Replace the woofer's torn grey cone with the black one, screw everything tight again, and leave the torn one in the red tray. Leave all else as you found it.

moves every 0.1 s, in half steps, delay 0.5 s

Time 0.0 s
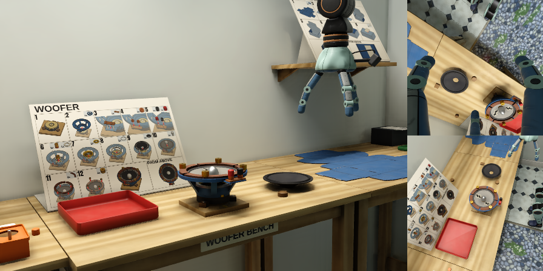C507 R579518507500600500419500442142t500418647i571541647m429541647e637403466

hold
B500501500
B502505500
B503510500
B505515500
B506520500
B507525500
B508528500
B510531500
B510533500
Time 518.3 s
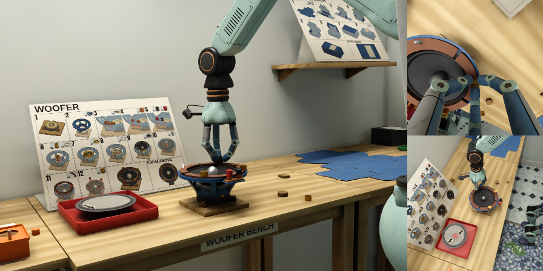C507 R508550523500600500584500555011t500487647i511506646m488507646e556430476

R499500498500560500500
R499500498500522500500
hold
hold
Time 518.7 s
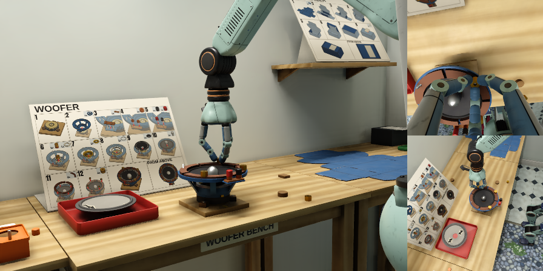C507 R508550523500600500598500479011t500486647i511506646m488507646e556430476

Rt500507497i491497496m507494496
Rt500502499i497499499m503498499
Rt500499500i501501500m499500500
Rt500497500i502502500m497501500
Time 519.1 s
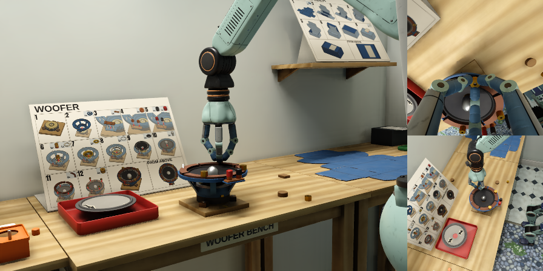C507 R508550523500600500584500445011t500486647i511506646m488507646e556430476

Rt500496500i503502500m496502500
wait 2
R501500502t500499500i502501500
R501500502500492500500
R500500500500454500500i501501500
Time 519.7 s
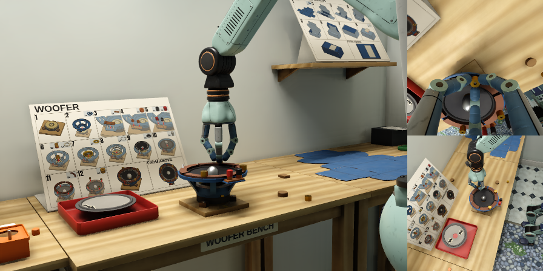C507 R508550523500600500584500445016t500484647i514507647m486508646e556430476

R500500500500414500500
R500500500500396500500
R500500500500394500500
R500500500500394500500
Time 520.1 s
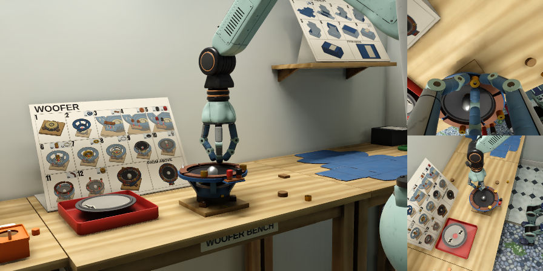C507 R508550523500600500584500446021t500481647i516509647m483509647e556430476

R500500500500394500500
R500500500500394500500
R500500500500394500500
R500500500500394500500
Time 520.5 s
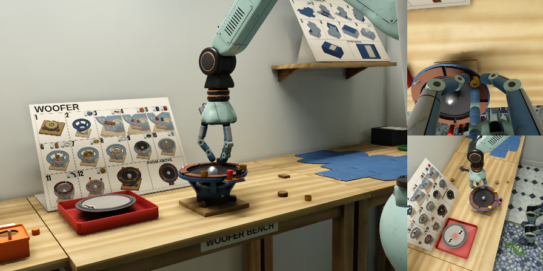C507 R508550523500600500600500507022t500481647i516509647m483509647e556430476

R500500500502394499500
R500500500502394499500
R500500500499394498500
R500500500499394498500
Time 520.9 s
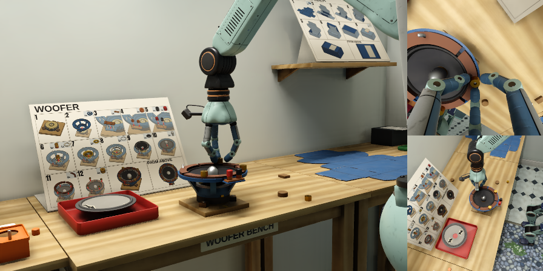C507 R508550523500600500563500577022t500481647i516509647m483510647e556430476

R500500500500392500500
R500500500500394500500
R500500500500392500500
R500500500499394498500
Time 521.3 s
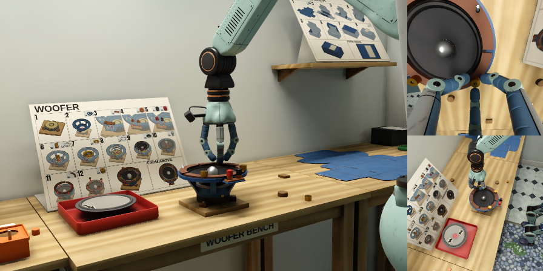C507 R508550523500600500488500599022t500481647i516509647m483510647e556430476

R500500500501392497500
R500500500500394500500
R500500500500394500500
R500500500500394500500
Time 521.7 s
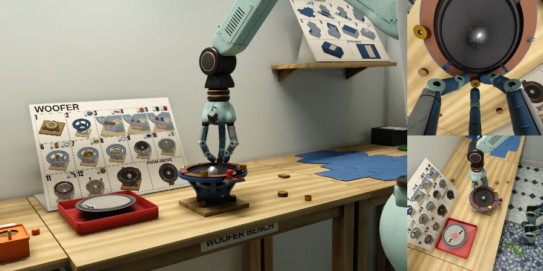C507 R508550523500600500420500559022t500481647i516509647m483510647e556430476

R500500500500394500500
R500500500500394500500
R500500500502392499500
R500500500502392499500
